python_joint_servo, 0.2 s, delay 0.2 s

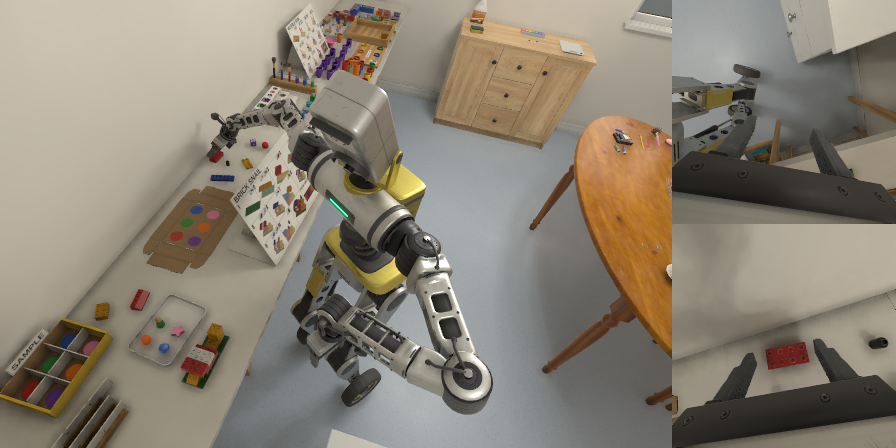R joints 112 115 -144 49 -65 25 -14, 97 -833 831, 29 -48 -83, -85 -52 0, 79. L joints 96 64 -110 141 81 -79 -9, 279 210 947, 0 0 -100, 100 7 0, 74. Torso joints 451. Base. Camera 588 495 1892, -47 -49 -74, -79 61 10
right.servo_j([1.952, 2.000, -2.505, 0.860, -1.133, 0.444, -0.242])
right.gripper.move(0.079)
left.servo_j([1.684, 1.114, -1.919, 2.454, 1.414, -1.377, -0.157])
left.gripper.move(0.074)
torso.move(0.451)
base.move(0.000, 0.000, 0.000)

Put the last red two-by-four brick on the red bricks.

right.servo_j([2.105, 2.031, -2.553, 0.803, -1.221, 0.475, -0.263])
left.servo_j([1.683, 1.113, -1.919, 2.453, 1.413, -1.377, -0.156])
